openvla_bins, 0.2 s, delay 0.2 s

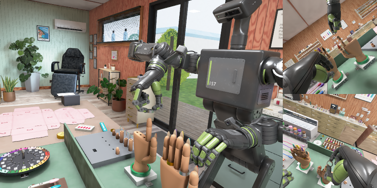R 25 57 552, 13 98 -11, -84 5 -55, 9, tips 18 29 106, 18 62 108, 6 44 66, -10 42 58, -21 41 53. L 157 183 515, -67 74 -5, 67 64 38, 8, tips 15 -36 124, 21 -58 125, 4 -58 125, -12 -58 122, -28 -60 109. Camera 1218, 6 -98 -21

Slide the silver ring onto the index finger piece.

128 130 128 128 128 128 14 128 128 128 128 128 128 128 128 128 128 128 128 128 128 128 128 128 128 128 128 128 20 128 128 128 128 128 128 128 128 128 128 128 128 128 128 128
